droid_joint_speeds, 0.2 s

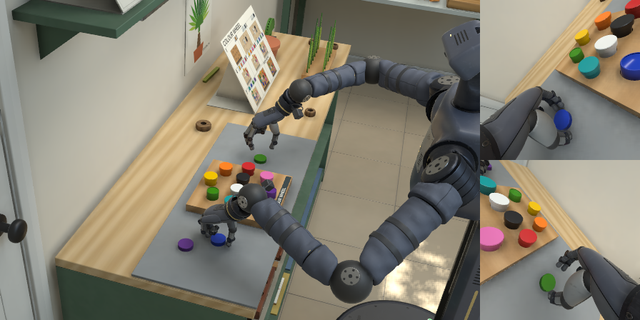R joints 75 47 -81 101 56 -60 40, 597 -168 69, 0 0 -100, 94 33 0, 49, tips 15 15 124, 23 79 125, 6 79 125, -10 41 66, -21 39 59. L joints 43 46 -41 94 52 -66 12, 606 257 24, 0 0 -100, -94 35 0, 49, tips 15 -14 124, 24 -79 126, 6 -79 125, -10 -40 66, -22 -39 60. Torso joints 629. Base. Camera 277 1460 1111, 19 -81 -55, -96 -27 7

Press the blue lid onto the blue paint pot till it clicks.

[0.00, 0.00, 0.00, 0.01, 0.00, 0.00, 0.00, 0.49, 0.000, 0.000, 0.000, 0.000, 0.000, 0.000, 0.000, 0.000, 0.000, 0.000, 0.000, 0.000, 0.000, 0.000, 0.000, -0.01, 0.00, 0.00, 0.01, 0.00, 0.01, 0.00, 0.73, 0.000, -0.051, 0.000, 0.000, 0.053, 0.000, 0.000, 0.052, 0.000, 0.000, 0.000, 0.000, 0.000, 0.000, 0.000, 0.000, 0.000, 0.000, 0.00]
